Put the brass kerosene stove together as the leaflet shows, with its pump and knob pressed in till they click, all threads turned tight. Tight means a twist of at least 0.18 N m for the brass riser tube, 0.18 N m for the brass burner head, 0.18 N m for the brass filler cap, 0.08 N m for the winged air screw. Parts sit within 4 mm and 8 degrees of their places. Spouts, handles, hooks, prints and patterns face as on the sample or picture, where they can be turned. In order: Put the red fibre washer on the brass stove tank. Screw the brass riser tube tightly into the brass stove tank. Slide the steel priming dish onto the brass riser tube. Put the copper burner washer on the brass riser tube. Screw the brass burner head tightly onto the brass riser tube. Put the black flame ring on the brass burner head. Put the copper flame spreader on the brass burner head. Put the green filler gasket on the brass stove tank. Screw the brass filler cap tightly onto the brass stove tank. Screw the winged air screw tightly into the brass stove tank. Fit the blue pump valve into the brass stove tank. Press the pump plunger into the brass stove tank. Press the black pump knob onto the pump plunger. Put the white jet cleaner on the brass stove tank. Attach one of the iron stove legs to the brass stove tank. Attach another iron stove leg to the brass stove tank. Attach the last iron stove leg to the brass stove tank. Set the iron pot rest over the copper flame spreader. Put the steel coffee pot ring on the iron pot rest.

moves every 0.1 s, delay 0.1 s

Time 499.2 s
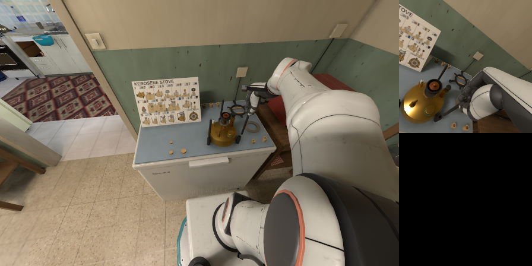C549 R566611378501600504512496599000t521555676i533573677m508579678r486560580l469559572e528533247 E492550

R496500496
R496500496
R497501496
R497502497t497507498
R498503497
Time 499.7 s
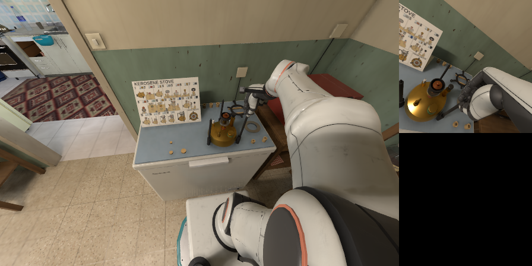C549 R564612376501600504512496599000t521555676i533573677m508579678r486560580l469559572e527534245 E492550

R499503498
R499503499
R499504500
R500505500
R501505499
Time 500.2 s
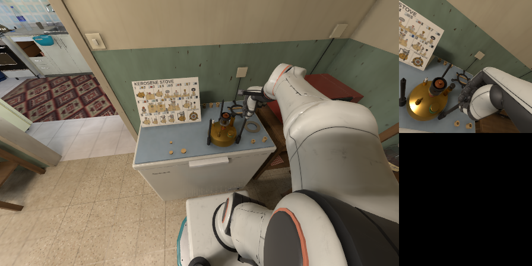C549 R563614376501600504512496599000t520555676i533573677m508578677r486560580l469559572e527534244 E492550

R500499500
R500498500
R500499500t499508497
hold
hold
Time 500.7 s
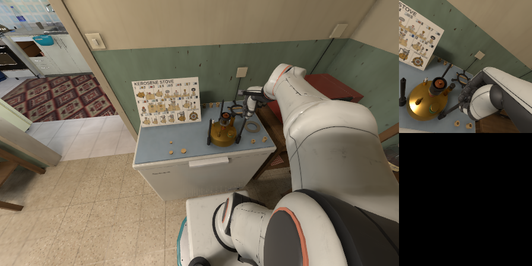C549 R563614376501600504512496599000t520555676i533573677m508578677r486560580l469559572e527534244 E492550

hold
R501498500
R501496501
R502495502
R503495502
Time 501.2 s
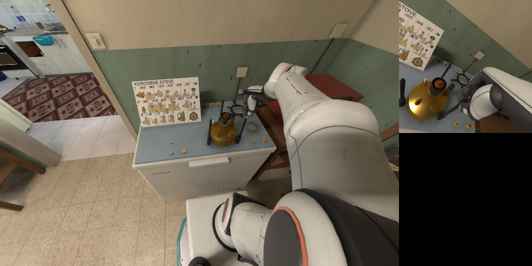C549 R564613376501600504512496599000t520555676i533573677m508578677r486560580l469559572e527534245 E492550

R504495503
R504495503
R504496504
R504496504
R504496504
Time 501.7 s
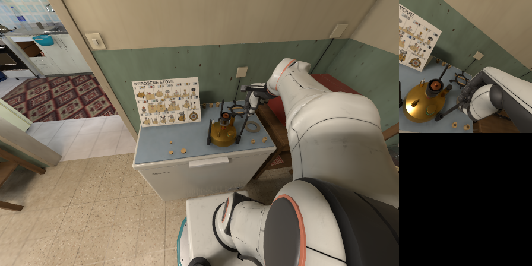C549 R566611378501600504512496599000t520555676i533573677m508578677r486560580l469559572e528533247 E492550

R504497503
R504499503
R503500503t500508498
R502500502
R501500501
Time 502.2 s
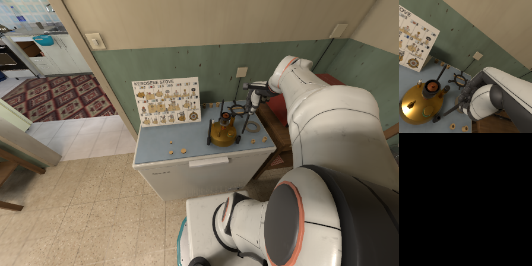C549 R567611380501600504512496599000t521555676i533573677m508578677r486560580l469559572e529533249 E492550

hold
R500500499
R500500499
hold
hold
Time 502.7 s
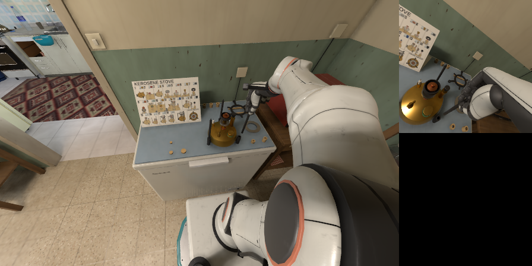C549 R568611380501600504512496599000t521555676i533573677m508578677r486560580l469559572e529533249 E492550

hold
hold
hold
hold
R499499499
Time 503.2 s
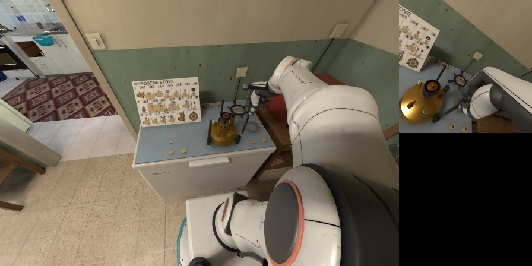C549 R568611380501600504512496599000t521555676i533573677m508578677r486560580l469559572e529533249 E492550

R498499497
R497499496
R496499495
R496500495
R496501495
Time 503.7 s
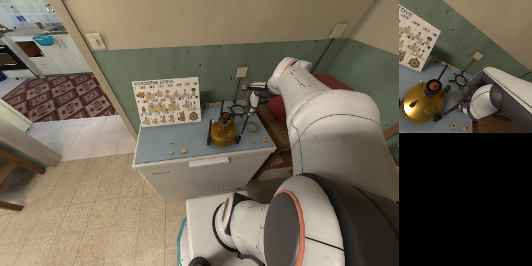C549 R566611378501600504512496599000t521555676i533573677m508578677r486560580l469559572e528533247 E492550

R496501496i500498499m500493497
R496500496
R497500496
R497502496
R497503497
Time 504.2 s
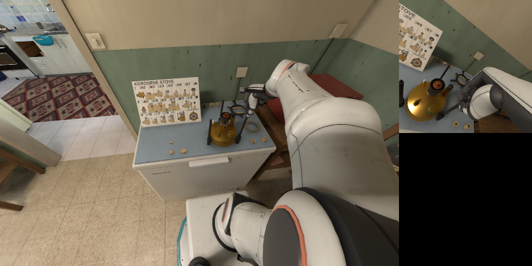C549 R564612376501600504512496599000t521555676i534573677m508578677r486560580l469559572e527534244 E492550

R498503498
R499503498
R500504499
R500505499
R500505500500501500500
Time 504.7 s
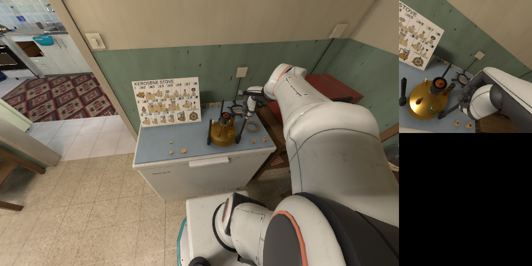C549 R563615375501600504512496599000t521555676i534573677m508578677r486560580l469559572e527534244 E492550

R500505500
R501505500
R501505499
R501505500
R500505500
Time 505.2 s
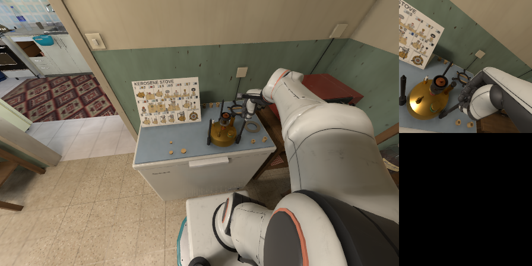C549 R563618375501600504513496599000t521555676i534573677m508578677r486560580l469559572e527534244 E492550

R500505500
R500505499
R501505499
R501505500
R500505500
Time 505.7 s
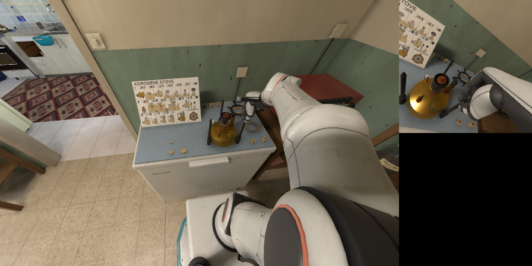C549 R564621375501600504513496599000t521555676i534573677m508578677r486560580l469559572e528533245 E492550

R500505500
R500505500
R501505500t500509497
R500504499
R500501499
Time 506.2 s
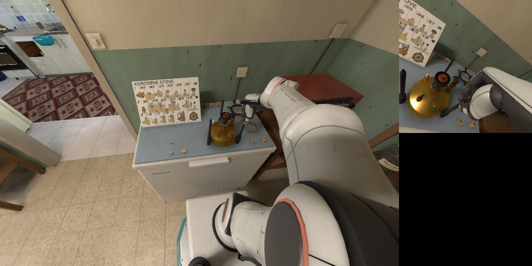C549 R564624375501600504513496599000t521555676i534573677m508578677r486560580l469559572e528533246 E492550

R500500499500500501500
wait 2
R500501500t500505499m500496499
Rt500501500i500499500m500499500
Rt500499500i500501500m500501500
R500501500t500499500i500502500m500502500
Rt500498500i500503500m500502500
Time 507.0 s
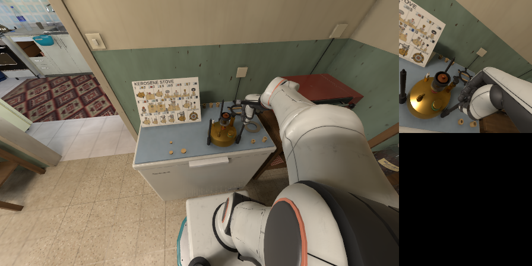C549 R564624375500600504513496599001t521554676i534573677m508579677r486560580l469559572e528533246 E492550

Rt500497500i500503500m500503500
Rt500492500i501512501m500508500r500499502l501498503
Rt500487500i500518501m500514500r500499505l501497504
Rt500483500i500520501m500517500r500496507l501497508
Rt500482500i499519500m500518500r500498508l500500505
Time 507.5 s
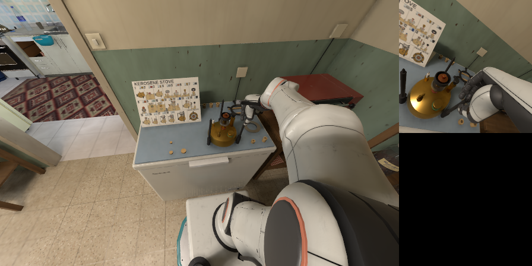C549 R563624375500600504513496599025t521544677i534589678m508591677r486559583l469557576e528533246 E492550

Rt500482500i500518500m500517500r500500506l500499504
Rt500482500i500518500m500517500r500500506l501500502
Rt500482500i500518500m500517500r500500503l501500502
Rt500482500i500518500m500518500r500500503l501500502
Rt500482500i500517500m500518500r500500502l500500503
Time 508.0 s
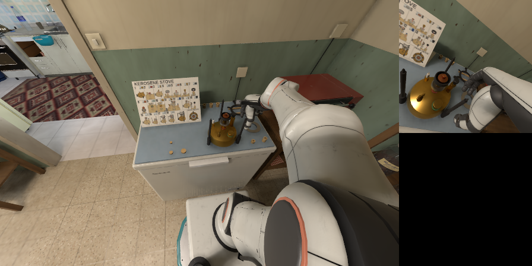C549 R563624375500600504513496599081t521516677i534617678m509618678r486557592l470556582e528533246 E492550

Rt500481500i500517500m500518500
Rt500482499i500513500m500518500l500499502
Rt500484499i500515500m500516500
Rm500509500
Ri500507499l501500500
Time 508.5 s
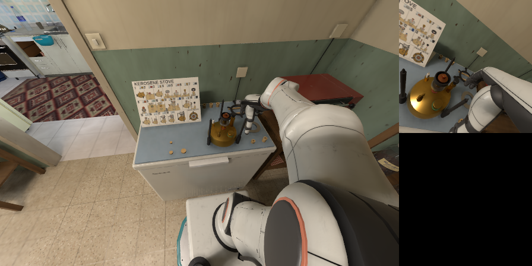C549 R563624375500600504513496599136t521488676i534644678m509646678r486557594l469555585e528533246 E492550

hold
hold
hold
hold
hold
hold
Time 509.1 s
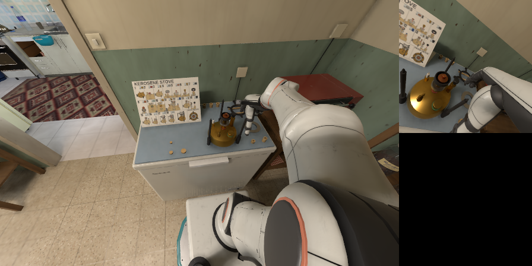C549 R563624375500600504513496599136t521485675i534648677m509647678r486557594l470555585e528533246 E492550

R500499500
hold
R500497500
R500492500
R500487501
R501484503
R502483507
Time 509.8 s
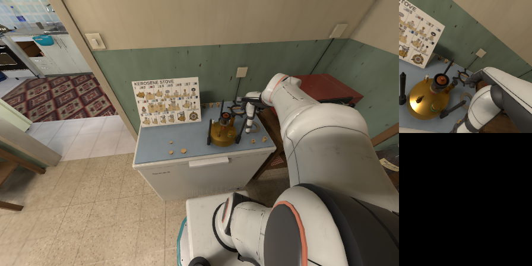C549 R564619376500600504513496599136t521485675i534648677m509647678r486557594l470555585e528533246 E492550

R503481512500501500500
R504481518
R505485524500502500500
R506490529500503500500
R506494532500503500500
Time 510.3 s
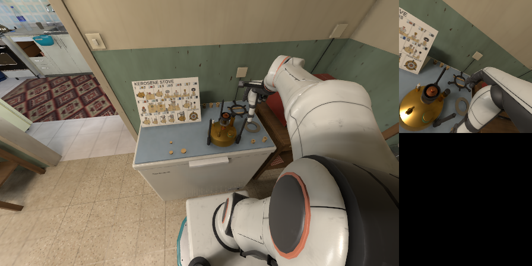C549 R566611387500600503516497599136t521485675i534648677m509647678r486557594l470555585e532532254 E492550

R506496532500503500500
R506499533500503500500
R506504532
R506512529501502500500
R506518527501503499500
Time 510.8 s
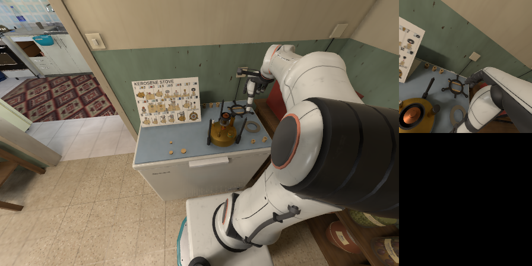C549 R569612404500600502521498598136t521485675i534648677m509647678r486557594l470555585e538531272 E492550

R505521525501503499500
R505522524501503500500
R505523524501503500500
R505524524501503500500
R504523523501503499500
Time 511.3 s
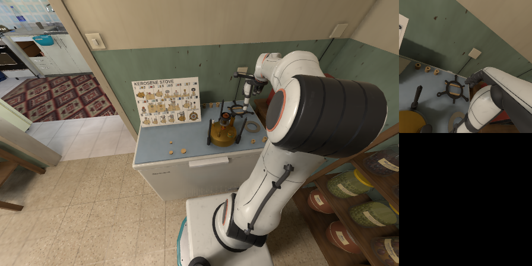C550 R572625418500600501526499597136t521485675i534648677m509647678r486557594l470555585e542534287 E492550

R505523524501503499500
R505523523501503500500
R505524523501503500500
R505523523501503500500
R505523523501503499500
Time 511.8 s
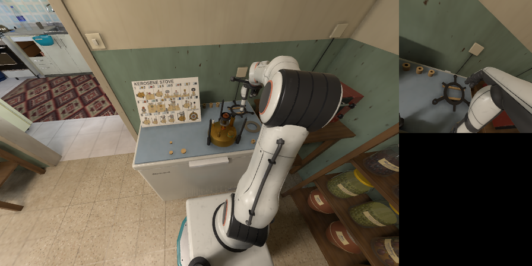C550 R575638431500600500531500595136t521485675i534648677m509647678r486557594l470555585e545539302 E492550

R505523523501503499500
R504522523501503500500
R505521523501503500500
R505521522
R504520519501502499500
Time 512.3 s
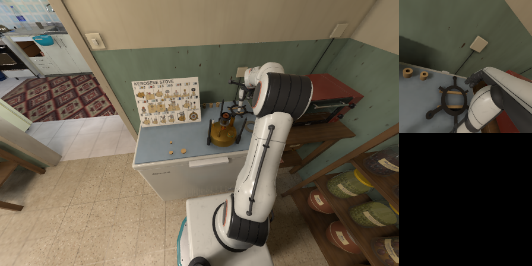C550 R578650444500600500536500593136t521485675i534648677m509647678r486557594l470555585e548548317 E492550

R504518516501503499500
R503516513
R502514510501501500500
R502513507
R501512504
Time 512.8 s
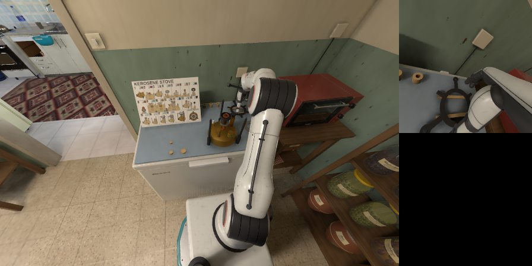C550 R579659451500600500538500592136t521485675i534648677m509647678r486557594l470555585e550555325 E492550

R501509502
R500505500
R500503499
hold
R500500499
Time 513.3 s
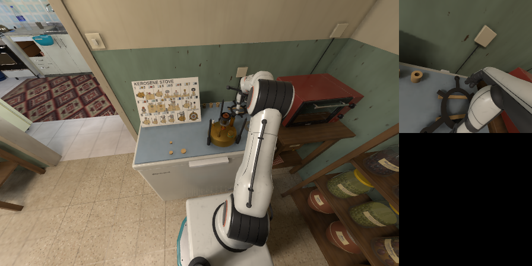C550 R579663452500600500538500592136t521485675i534648677m509647678r486557594l470555585e550557326 E492550

R500500499500501500500
hold
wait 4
R499498498
hold
hold
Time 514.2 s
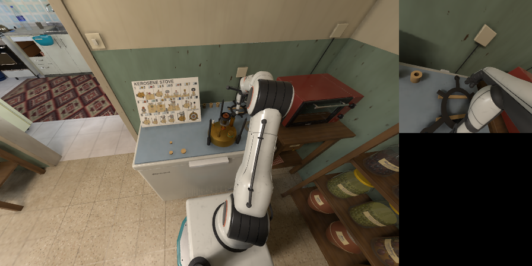C550 R579663452500600500539500592136t521485675i534648677m509647678r486557594l470555585e550556326 E492550

hold
R500503498500499500500t500508501i500493501m500495500
R501508498t500509501i500492501
R501512498t500508501m500495500
R500512498t500505500i500496500m500495500
R500508499t500505500i500496500m500495500
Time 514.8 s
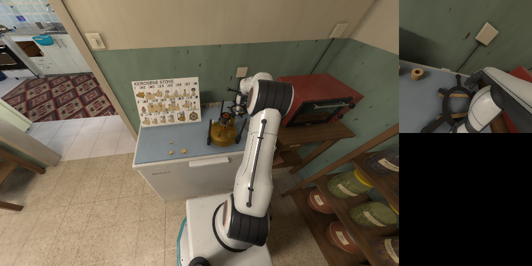C550 R579667451500600500538500592125t521494677i534640678m509642678r486557594l470555585e550558327 E492550

R500505499i500496500m500495500
Rt500499500i500496500m500495500
Ri500501500m500495500
Rt500505501i500499500m500499500
Rt500512501i500497500m500497500r500500497l500500498
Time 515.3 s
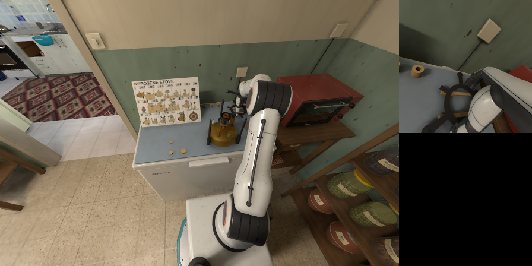C550 R579669451500600500538500592120t521495676i534636678m509635678r486557594l470555585e551558328 E492550

Rt501518501i499493501m500494500r500500496l501500496
Rt501518501i499492501m500492500r500500496
Ri499491501m500491500r500500496l501501496
Rt500516501m500490500r500500496l501501496
Rr500500496
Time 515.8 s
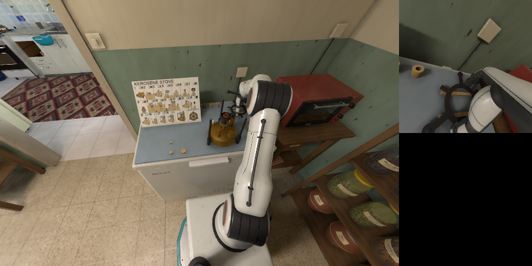C550 R579669451500600500538500592116t521499676i534635678m508636678r486557588l470556579e551558328 E492550

Rr500501496l500501497
R500497499r499501496l500501497
R499488499
R499477498t500517501m501491500r499501496l500501497
R496463494
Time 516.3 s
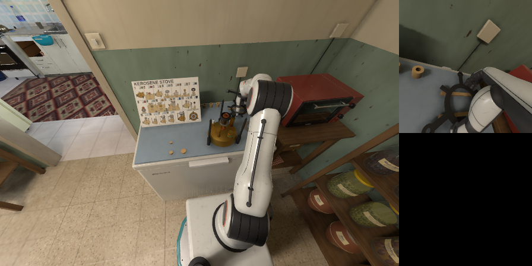C550 R579665451500600500538500592116t521498676i534635678m508635678r486558583l470558575e550557326 E492550

R493455488
R490450483500501500500r500502498l500501499
R489449480
R488448480
R488447479499501500500r500502499
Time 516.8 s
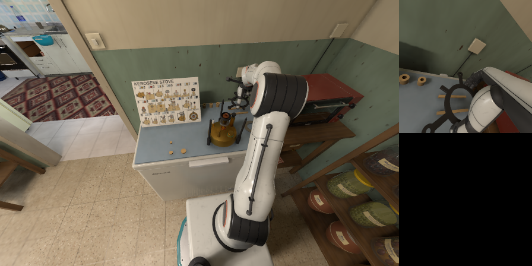C550 R574640443500600501540499592116t521498676i534635678m509635678r486560580l469559573e546545312 E492550

R488447479499502500500
R487449478
R484453474499501501500
R481459468
R477471461499501500500
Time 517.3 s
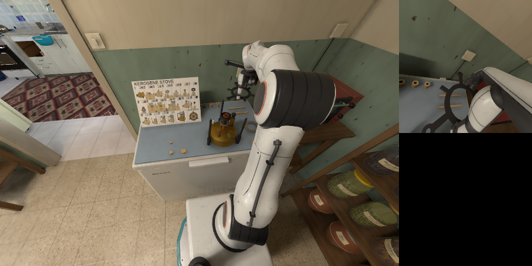C550 R566615430500600502542498591116t521498676i534635678m509635678r486561579l469559572e541536295 E492550

R473483455
R471491452498501500500
R471495451498502501500
R472497452
R473497453499501500500
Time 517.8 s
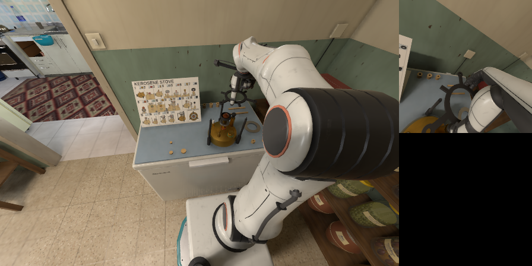C550 R551610406500600502544498590116t521498676i534635678m509635678r486561579l469559572e536531270 E492550

R474496455498501500500
R477498461498501501500
R483503471
R489508480
R494510490
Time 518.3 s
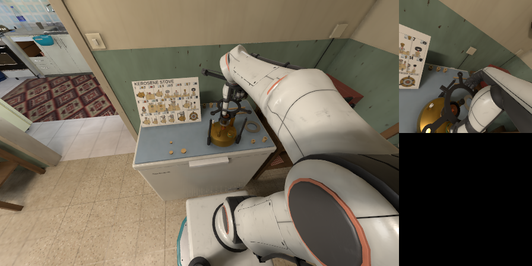C549 R540611388500600502546498589116t521498676i534635678m509635678r486561579l469559572e536532253 E492550

R498509497
R500506500499500500500
hold
hold
hold
R500500500500501500500
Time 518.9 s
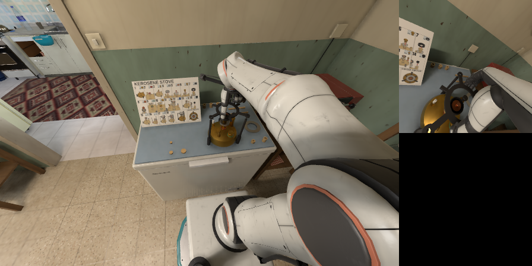C549 R540614387500600501546499589116t521498676i534635678m509635678r486561579l469559572e537532253 E492550

hold
R500502500500501500500
R500503500500501500500
R500504500
R500504500
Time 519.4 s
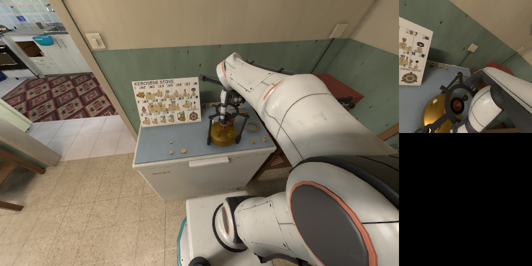C549 R539615387500600500547500588116t521498676i534635678m509635678r486561579l469559572e537531254 E492550

R501505499
R501505499
R500504499
R500504499
R500504499
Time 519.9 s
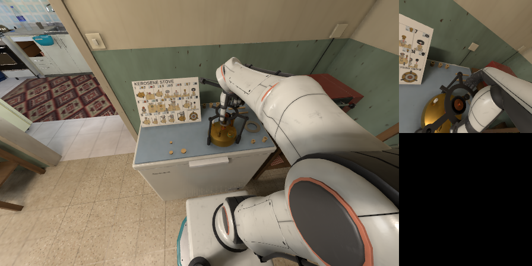C549 R539618387500600500547500588116t521498676i534635678m509635678r486561579l469559572e537531255 E492550

R501503500
hold
R500499499
R500499499
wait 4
Rt500515501i500493501m500492500
Rt500507501i500497501m500497500
Rt500499500i500501500m500501500
Rt500499500
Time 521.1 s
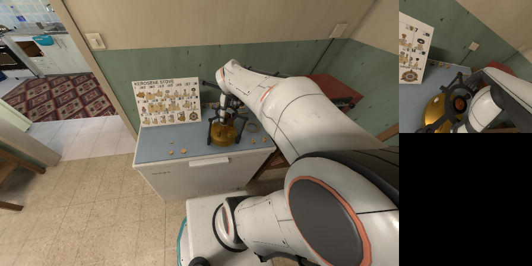C549 R539619387500600500547500588121t521496676i534637678m509637678r486561579l469559572e537531255 E492550

Rt500498500i500502500m500502500
Rt500498500i500502500m500502500
Rt500496500i500504500m500504500
Rt500492500i499507500m500508500r500498506l501497504
Rt500494500m500506500r500498505l501496505
Rr500497510l500499506
Rr500499506l500499504
Rr499500505
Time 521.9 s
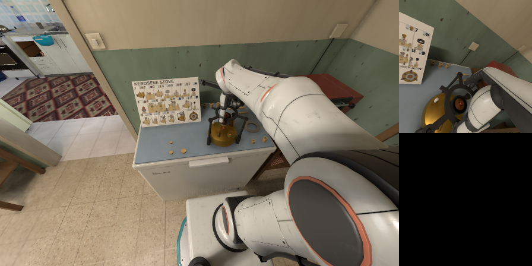C549 R539619387500600500547500588135t521488676i534645678m509645678r486558587l469556578e536531255 E492550

R501499500r500500503l501500502
R501493500r500500503l501501504
R501485500l501500502
R507480502500497500500r500499502l500500503
R515479505500493500500l500499502
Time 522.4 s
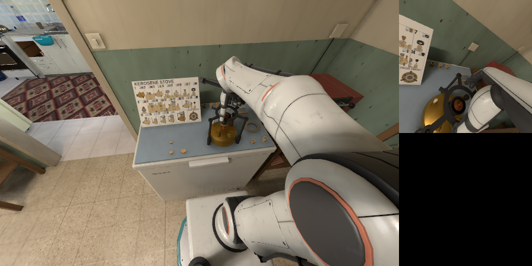C549 R540615388500600501547499588135t521488676i534645678m509645678r486558592l470556582e536532254 E492550

R522482507500489500500r500499501
R526487509500486501500
R528491510500484501500
R528492511500483500500
R525492510501485499500
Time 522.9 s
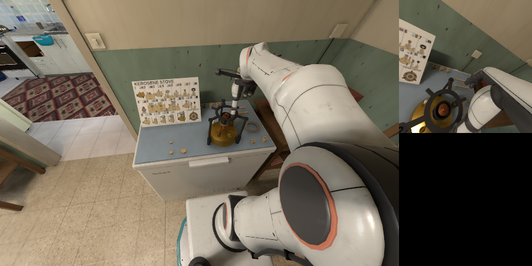C549 R553608392499600500524501597135t521488676i534645678m509645678r486557594l469555584e534531258 E492550

R521494508501488500500
R516495505501491500500
R511497503501494500500
R505499501
R502500500500499499500
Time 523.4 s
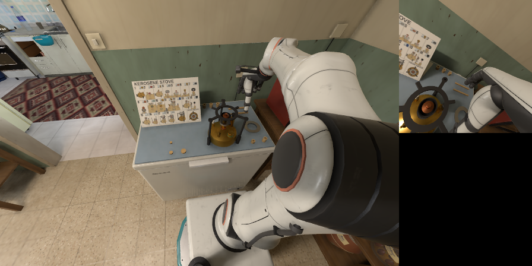C549 R562605396499600500506500600135t521488676i534645678m509645678r486557594l469555584e535531264 E492550

hold
R500499499500500500500
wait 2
Ri499500500m500496500
Rt501499500i496501500m498474495
Rt501497500i492503499m498435473
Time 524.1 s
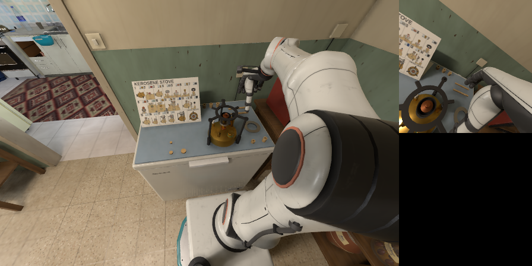C549 R562605396500600500506500600134t521488676i533645678m509642678r486557594l469555584e535531264 E492550

Rt500497499i490503498m500425440
Rt500497499i492502499m502448437
Rm502481456
hold
Rm500499495
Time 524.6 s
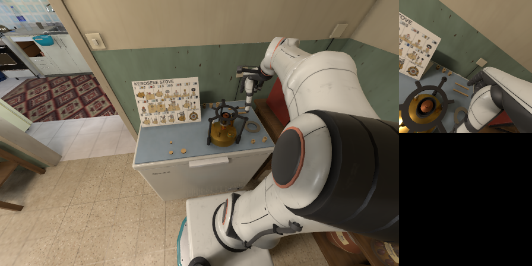C549 R562605396500600500506500600100t522484675i522648676m509562609r486557594l469555584e535531264 E492550

Rm500500498
hold
Rt500507502i500492502
R504498501500499500500t500509503i500490503
R508497502500496500500t500506501i500494501
R513506504500490500500t500504501i500496501
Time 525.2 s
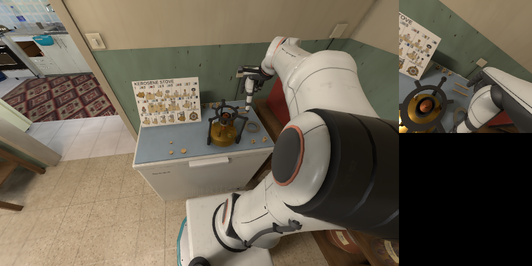C549 R564605396500600500503500600089t522491677i522640679m509562605r486557594l469555584e535531265 E492550

R516518506500485500500t500508502i500492502m500500496r500501497l501501497
R517526507500482500500t500514503i500486503m500499495r500500496l501501496
R516526506500481501500t500513502i500487502r500500496
R516526506501481501500m500500495r500500496l501501496
R516526506501482500500m500500495r500500496
